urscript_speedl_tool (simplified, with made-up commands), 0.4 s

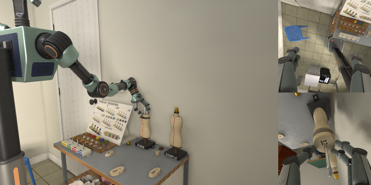R 31 350 1236, 42 85 -33, 75 -11 66, 42, tips 0 -31 145, 12 34 147, -12 23 145. L -738 44 1365, 0 100 0, 87 0 -50, 126, tips 0 75 145, 12 -74 147, -12 -74 147. Base. Camera 591, 0 16 99, 100 2 0

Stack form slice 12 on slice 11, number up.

right: speedl(in_tool([0.017, -0.003, 0.026, 0.00, 0.00, 0.00]), a=5)
right: rq_move(174)
right: set_thumb([0.000, -0.018, 0.005])
right: set_index([0.000, 0.027, 0.005])
right: set_middle([0.000, 0.003, 0.000])
left: speedl(in_tool([0.000, 0.000, 0.000, 0.00, 0.00, 0.00]), a=5)
left: rq_move(0)
left: set_thumb([0.000, 0.000, 0.000])
left: set_index([0.000, 0.000, 0.000])
left: set_middle([0.000, 0.000, 0.000])
set_base([0.000, 0.000, 0.000])
